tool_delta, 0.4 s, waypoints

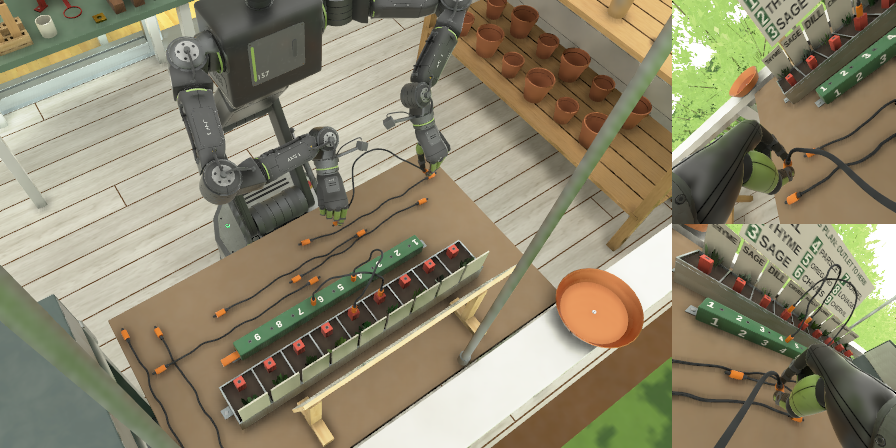R 40 1325 849, 2 99 -15, 24 -15 -96, 1, tips 14 36 124, 17 59 127, 7 45 62, -10 43 56, -22 42 51. L 287 1301 1000, 1 100 1, -56 -1 83, 1, tips 15 -37 124, 16 -60 126, 7 -45 63, -11 -43 56, -22 -42 51. Base. Camera 2206, 2 85 53, 100 -3 0

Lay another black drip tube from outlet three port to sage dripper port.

R511527479494519530499t502516494i502483494m500500500r499500500l500500500 L538459469499522503499t502486496i502513495m500500500r500500500l501500500 B500500500
